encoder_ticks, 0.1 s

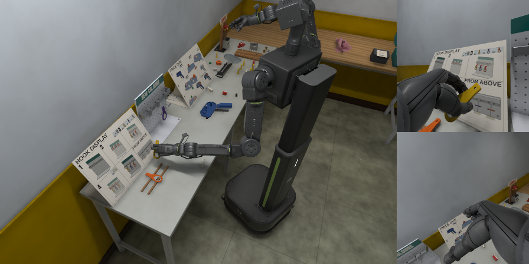R joints 120 45 -83 134 -112 70 -36, 432 -7 554, 28 79 -54, 93 -37 -7, 81, tips 13 -10 103, 18 89 104, 3 90 105, -11 90 102, -24 88 86. L joints -26 15 51 94 65 -13 4, 314 631 119, 78 12 -62, -23 -86 -46, 21, tips 13 -23 104, 20 -55 105, 6 -59 105, -9 -36 47, -18 -35 43. Torso joints 821. Base. Camera -546 1052 1154, 55 -45 -70, -64 -77 0
3416,2561,1106,3568,777,2842,1643,81,13,-10,103,18,89,104,3,90,105,-11,90,102,-24,88,86,1749,2218,2626,3121,2788,1900,2098,21,13,-23,104,20,-55,105,6,-59,105,-9,-36,47,-18,-35,43,821,0,0,2048

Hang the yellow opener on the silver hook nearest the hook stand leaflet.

3416,2561,1106,3568,777,2843,1643,81,13,-10,103,18,89,104,3,90,105,-11,90,102,-24,88,86,1711,2206,2542,3145,2923,2038,2096,7,14,-41,99,19,-47,103,5,-48,102,-9,-36,47,-18,-35,43,821,0,0,2048
